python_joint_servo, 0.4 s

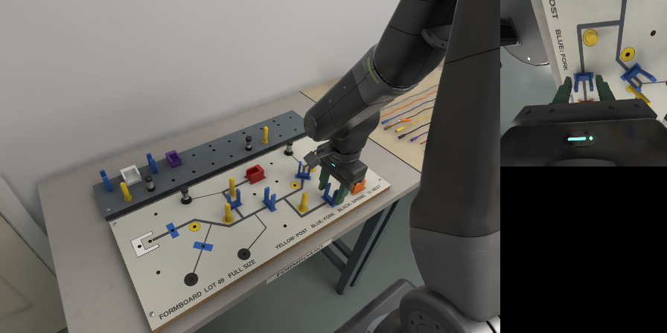R joints 13 34 112 0 35 78, 399 -143 33, 0 0 -100, 100 0 0, 46. Torso joints 434. Base. Camera 100 306 591, 60 -41 -69, -55 -83 2
arm.servo_j([0.220, 0.588, 1.948, -0.001, 0.604, 1.355])
arm.gripper.move(0.046)
torso.move(0.434)
base.move(0.000, 0.000, 0.000)

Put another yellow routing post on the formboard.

arm.servo_j([0.211, 0.465, 1.855, -0.001, 0.820, 1.364])
arm.gripper.move(0.030)
